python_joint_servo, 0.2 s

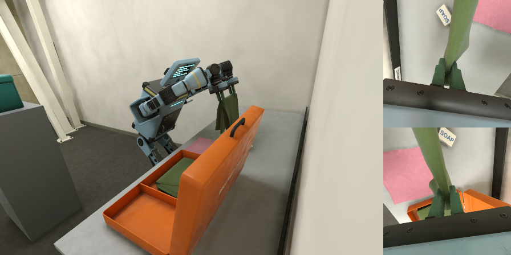R joints 147 18 -86 68 -85 100 -38, 613 -106 353, 30 0 -95, 95 -1 30, 12. L joints 143 17 -79 68 90 -104 -39, 611 101 351, 29 0 -96, -96 1 -29, 10. Torso joints 360. Base. Camera 1058 -1182 678, -50 78 -39, 86 51 -7
right.servo_j([2.559, 0.306, -1.497, 1.191, -1.481, 1.738, -0.665])
right.gripper.move(0.012)
left.servo_j([2.489, 0.288, -1.373, 1.190, 1.572, -1.808, -0.672])
left.gripper.move(0.010)
torso.move(0.360)
base.move(0.000, 0.000, 0.000)

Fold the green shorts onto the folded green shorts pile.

right.servo_j([2.558, 0.307, -1.497, 1.190, -1.481, 1.739, -0.666])
right.gripper.move(0.007)
left.servo_j([2.489, 0.287, -1.373, 1.188, 1.572, -1.808, -0.674])
left.gripper.move(0.006)
base.move(0.000, -0.035, 0.000)
